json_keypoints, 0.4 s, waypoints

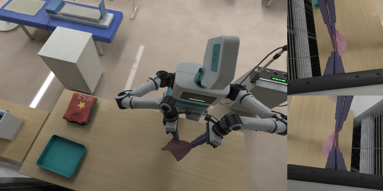R 428 -106 1193, 36 37 -86, 93 -8 35, 3. L 438 -11 1192, 29 -40 -87, -93 8 -35, 2. Base. Camera 664 -266 2100, -45 -7 -89, -20 98 2
{"right": {"points": [385.2, -149.8, 1295.8, 417.6, -104.8, 1188.8, 438.7, -106.7, 1196.8]}, "left": {"points": [403.0, 36.8, 1296.3, 428.0, -9.9, 1188.1, 448.5, -11.7, 1195.8]}, "base": [0.0, 0.0, 0.000]}

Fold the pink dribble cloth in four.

{"right": {"points": [389.9, -149.5, 1298.2, 422.1, -103.0, 1191.9, 440.6, -103.0, 1199.3]}, "left": {"points": [392.3, 38.4, 1297.6, 424.5, -7.2, 1190.9, 443.0, -7.2, 1198.4]}}
